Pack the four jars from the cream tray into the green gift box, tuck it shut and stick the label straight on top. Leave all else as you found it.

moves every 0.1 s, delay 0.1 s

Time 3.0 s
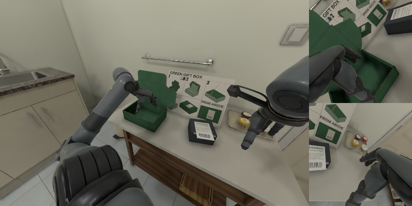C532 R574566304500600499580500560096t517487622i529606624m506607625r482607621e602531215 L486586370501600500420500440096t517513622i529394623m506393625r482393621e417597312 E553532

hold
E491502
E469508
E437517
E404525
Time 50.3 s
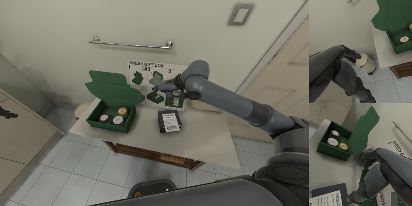C548 R513598341494600504417493556082t517498624i528596625m506596624r487540566e612575280 L367579289500600500514500401096t517513622i529394623m506393625r487460567e384591200 E492548

R550503516500506499500 L499500500
R551505517500506499500
R550507518500507498500
R549508519500508498500
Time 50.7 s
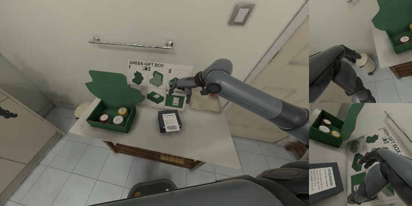C548 R535599348495600504422494563082t517498624i528596625m506596624r487540566e619569268 L367579289500600500514500401096t517513622i529394623m506393625r487460567e384591200 E492548

R548509521500508498500
R547510522501508498500
R546511523501509497500
R545512524501510497500
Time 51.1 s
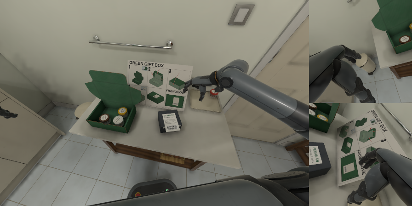C548 R556603358498600505431495572082t517498624i528596625m506596624r487540566e621567263 L367579289501600500514500401096t517513622i529394623m506393625r487460567e384591200 E492548

R544513526501510497500
R543514527502510497500
R542515528502511497500
R541516528502512497500
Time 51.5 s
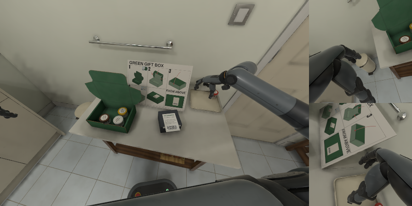C548 R576609370503600507442496582082t517498624i528596625m506596624r487540566e620569264 L367579289500600500514500401096t517513622i529394623m506393625r487460567e384591200 E492548

R540515530503512496500
R540515530503512496500
R539515531503512496500
R538516532504513496500
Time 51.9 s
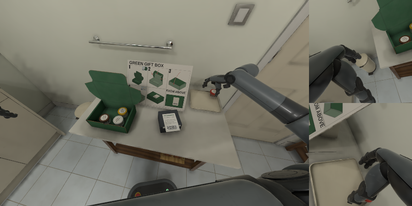C548 R594616383509599509458496590082t517498624i528596625m506596624r487540566e617574271 L367579289500600500514500401096t517513622i529394623m506393625r487460567e384591200 E492548

R537516533504513496500
R533514531504512496500
R520508520503508497500
R506503507
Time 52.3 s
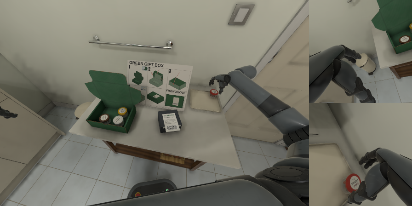C548 R610622396516598511474494596082t517498624i528596625m506596624r487540566e611578279 L367579289500600500514500401096t517513622i529394623m506393625r487460567e384591200 E492548

hold
hold
hold
L500500500
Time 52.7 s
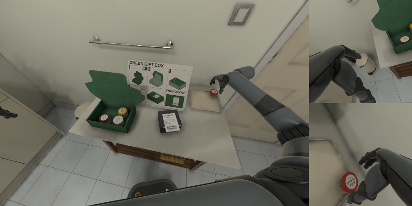C548 R610622397517598512475493597082t517498624i528596625m506596624r487540566e611578279 L367579289500600500514500401096t517513622i529394623m506393625r487460567e384591200 E492548

hold
R500499499
hold
hold
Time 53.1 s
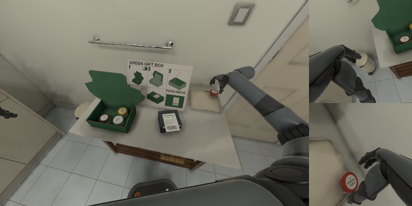C548 R610622397517598512475493597082t517498624i528596625m506596624r487540566e611578279 L367579289500600500514500401096t517513622i529394623m506393625r487460567e384591200 E492548

hold
R501512501
R502524502
R502527502
